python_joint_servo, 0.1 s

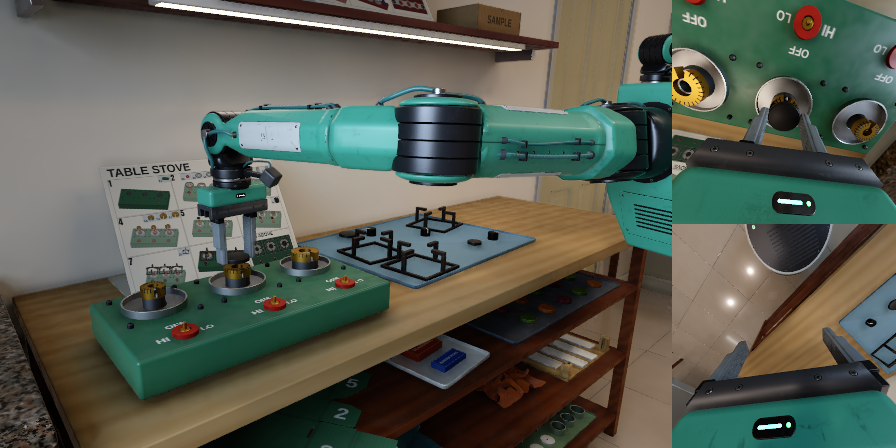R joints 116 53 -80 135 -57 100 -78, 341 -197 295, 0 0 -100, 28 96 -1, 110. L joints 78 106 -80 77 94 -89 -5, 297 836 123, 0 0 -100, -40 92 0, 45. Torso joints 569. Base. Camera -522 961 381, 91 -35 -24, -36 -93 0
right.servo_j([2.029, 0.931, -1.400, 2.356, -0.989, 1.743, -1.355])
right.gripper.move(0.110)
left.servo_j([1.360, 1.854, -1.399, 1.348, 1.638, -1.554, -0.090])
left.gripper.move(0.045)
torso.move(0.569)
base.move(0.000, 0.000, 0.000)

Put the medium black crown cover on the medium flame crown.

left.servo_j([1.357, 1.855, -1.411, 1.351, 1.642, -1.539, -0.090])
left.gripper.move(0.035)
